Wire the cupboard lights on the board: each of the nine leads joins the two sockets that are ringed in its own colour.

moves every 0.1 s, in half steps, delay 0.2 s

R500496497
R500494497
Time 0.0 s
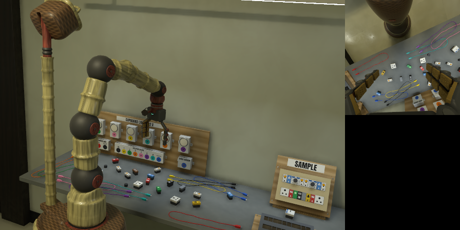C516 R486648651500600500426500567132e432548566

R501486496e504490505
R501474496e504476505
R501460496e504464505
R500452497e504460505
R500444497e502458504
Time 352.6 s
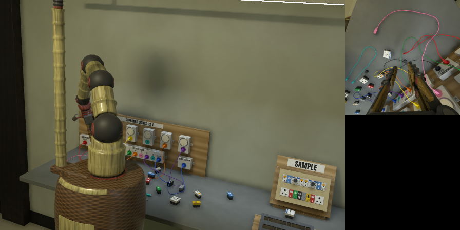C516 R383689740523597507470500595032e402558657

R458558398499558502500
R461562403499550502500
R468564415499536502500
R473564431500522500500
R482560453
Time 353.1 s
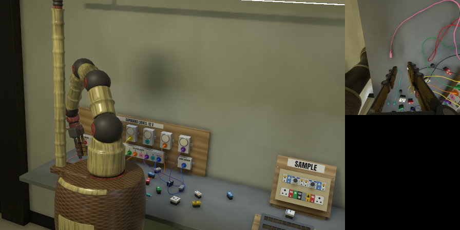C516 R371705714524597494525500597032e393563653

R491552471
R497530488
hold
R501494498500500503500
hold
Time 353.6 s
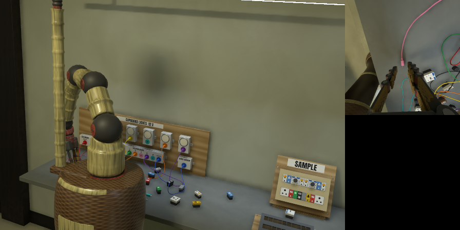C516 R367720703523597492534500594032e387571653

hold
hold
hold
Re492508514
hold
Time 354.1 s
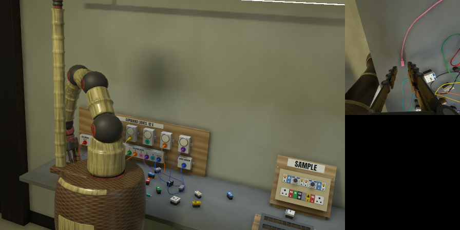C516 R367720703522597492534500594032e388570653

hold
R502518497500498500490
R502542497500496500500
R504558495500494500500
R500556497
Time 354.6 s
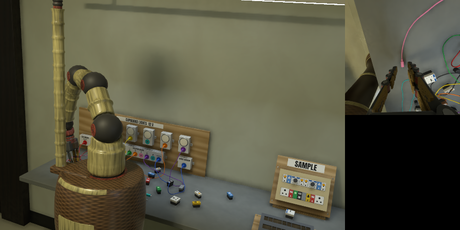C516 R367723703523597492533500594032e387571654

R501546496
R501530496503498500500
R502512497
R504502495500500500500
R502502494497500500472
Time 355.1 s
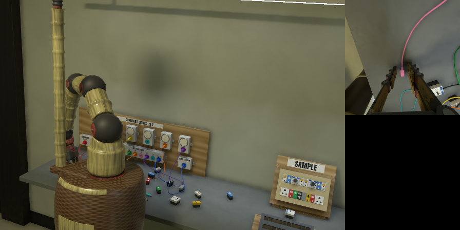C516 R367735704523597493531499595030e385582656

hold
hold
hold
hold
hold
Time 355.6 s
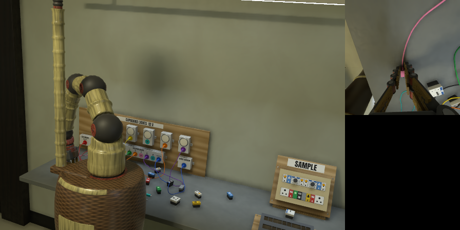C516 R367735704523597493531499595011e385582657

hold
hold
hold
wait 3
R499472502
R492444511500500500500
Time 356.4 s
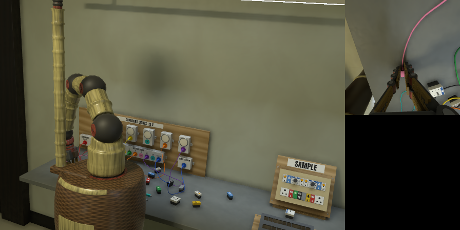C516 R367735703523597493531500595010e385582657

R475416534
R462406549500498500500
R449406564500482500500
R441414568500464500500
R438420569501440498500
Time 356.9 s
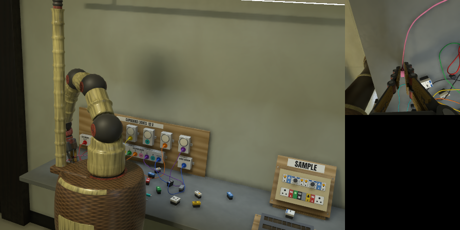C516 R362721710523597493530500595010e385575655

R440420570501422498500
R453418572500418500500
R473414575500428500500
R504408577502452501500
R529406575500476500500
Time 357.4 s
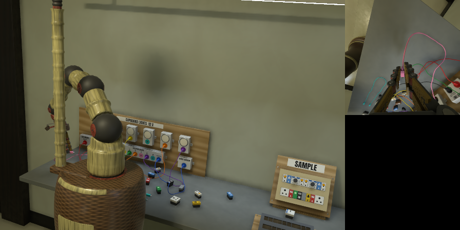C516 R347700728524597506476500597010e381571654

R556408570500492500500
R574414561500498500500
R588418549
R596424537
R604428530
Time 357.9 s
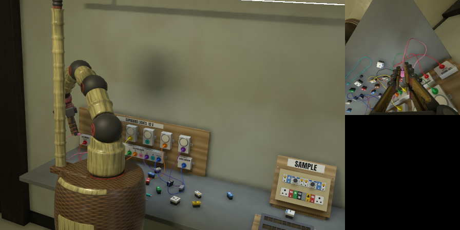C516 R355677748521597511454500589010e390564658

R608432528
R609434527
R611434524
R611434521
R612432516
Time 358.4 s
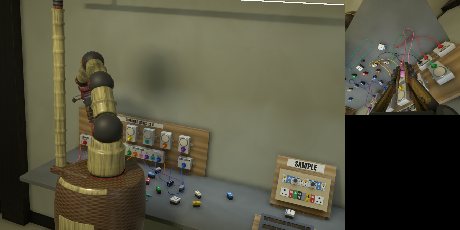C516 R382659758521597511454500589010e405552658

R611432506
R609434500
R598442484
R585458470
R570496464
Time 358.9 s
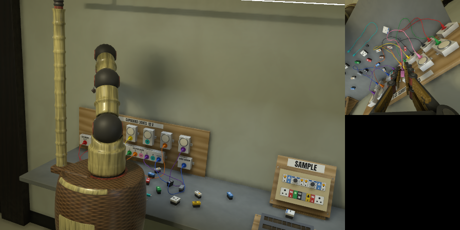C516 R412643762521597511454499589010e420542656

R561536467
R552580473
R547604482
R541620485
R535620489500494500500
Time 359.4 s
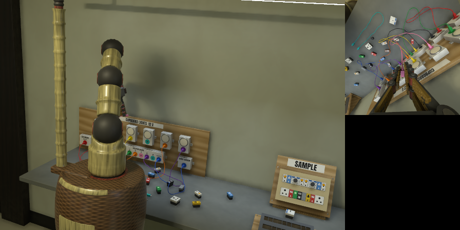C516 R430646755522597511454500589010e429537652

R534620487502472501500
R533622485502450501500
R537620487502430501500
R537620493502418501500
R541618505502428501500
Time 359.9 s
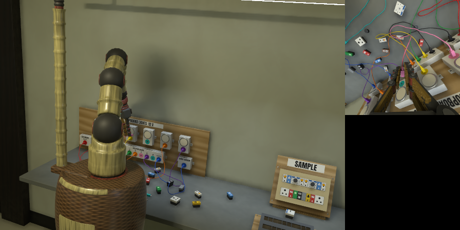C516 R440680753519597514439501579010e433548659

R539612514503446500500
R534596525503470500500
R529576531503488500500
R523550534
R518530530
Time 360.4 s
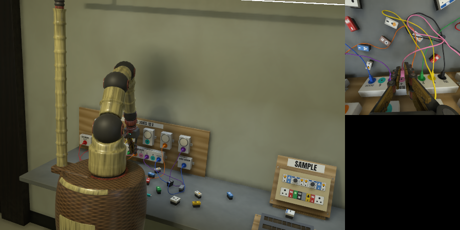C516 R449710756509597522407500537010e442565669

R510508520
hold
R501494498
hold
hold
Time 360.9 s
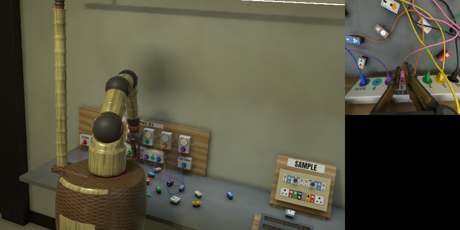C516 R453719762509597523407500536010e444575673

hold
hold
hold
R501496496
hold
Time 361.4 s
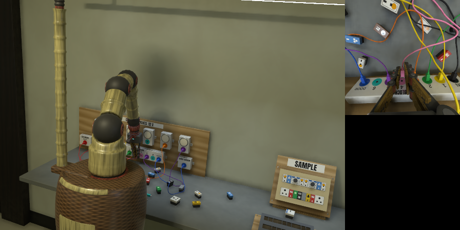C516 R453719762509597523407500536010e444575673

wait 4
R501496498
hold
hold
hold
R508498506500498500500
R515500513500496500500
R514500515
R511496513
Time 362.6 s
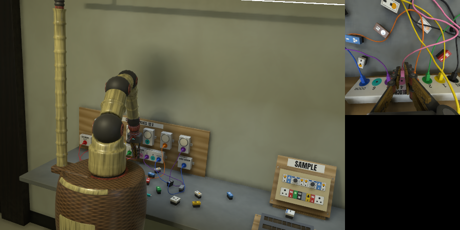C516 R453719763509597523406500535010e444576673

R506496509
R506494509
R506494509
R508494513
R508492516
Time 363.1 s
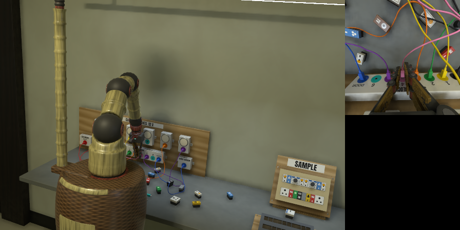C516 R456720766509597522406500534010e446579675

R509492519
R511490523
R511490523
hold
hold
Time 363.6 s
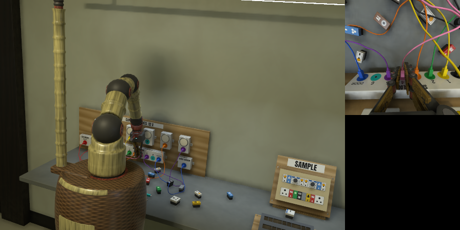C516 R456719768508598521406501534010e446581676

R505492511
R500494503
R498496496
R499496492
R499496492
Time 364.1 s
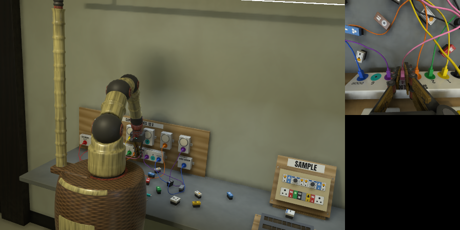C516 R456719768508597521406501534010e446581676

hold
hold
R499494492500500500522
hold
hold
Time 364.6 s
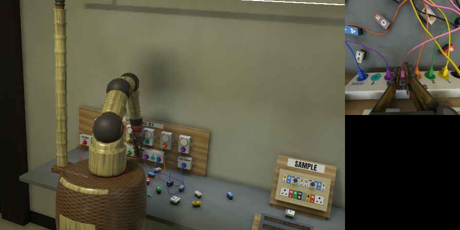C516 R456720768509597523406500534010e446579675

hold
hold
hold
hold
hold
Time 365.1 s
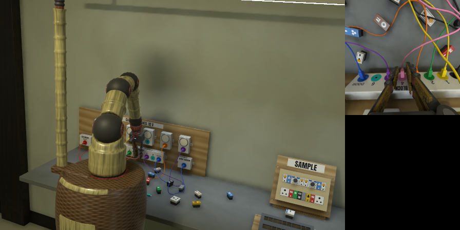C516 R456719767509597523406501534026e446578675

hold
hold
R501496496
hold
R499480494
